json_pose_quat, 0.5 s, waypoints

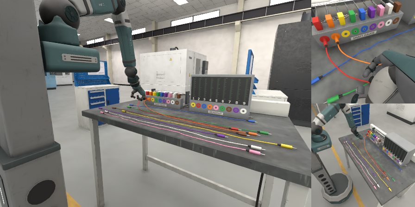R 585 144 75, 11 61 -79, 65 -64 -40, 12, tips 17 28 106, 17 66 108, 6 43 74. Base. Camera -201 -573 260, 81 56 -20, 57 -82 0
{"arm": {"position": [0.585, 0.144, 0.075], "rotation": [0.283, -0.892, -0.315, -0.161], "gripper": 0.012, "thumb": [0.017, 0.028, 0.106], "index": [0.017, 0.066, 0.108], "middle": [0.006, 0.043, 0.074]}, "base": [0.000, 0.000, 0.000]}

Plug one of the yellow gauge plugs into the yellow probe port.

{"arm": {"position": [0.523, 0.140, 0.067], "rotation": [0.173, -0.807, -0.552, -0.121], "index": [0.017, 0.067, 0.108]}}
